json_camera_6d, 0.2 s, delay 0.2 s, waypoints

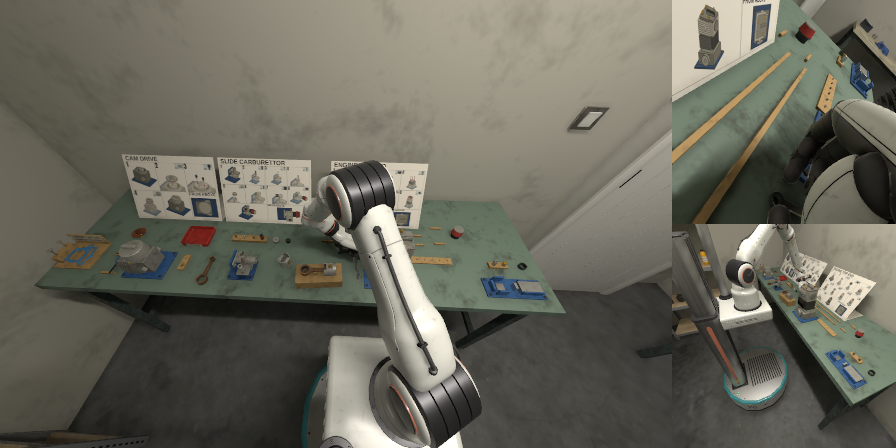R 74 126 975, 6 70 71, 100 -6 -3, 13, tips 24 42 155, 25 92 156, 9 61 105, -14 57 94, -30 56 85. Base. Head 3 49. Camera 1632, 0 -65 -76
{"arm": {"position": [0.074, 0.126, 0.975], "rotation": [-0.024, -0.711, 0.703, 0.998, -0.063, -0.029], "gripper": 0.013, "thumb": [0.024, 0.042, 0.155], "index": [0.025, 0.092, 0.156], "middle": [0.009, 0.061, 0.105], "ring": [-0.014, 0.057, 0.094], "little": [-0.030, 0.056, 0.085]}, "base": [0.000, 0.000, 0.000], "head": [0.054, 0.863]}

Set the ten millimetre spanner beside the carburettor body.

{"arm": {"position": [0.073, 0.134, 0.983], "rotation": [-0.025, -0.708, 0.706, 0.997, -0.068, -0.032], "gripper": 0.013, "thumb": [0.024, 0.042, 0.155], "index": [0.025, 0.091, 0.156], "middle": [0.009, 0.061, 0.106], "ring": [-0.014, 0.057, 0.094], "little": [-0.030, 0.056, 0.085]}, "base": [0.000, 0.000, 0.001], "head": [0.072, 0.865]}
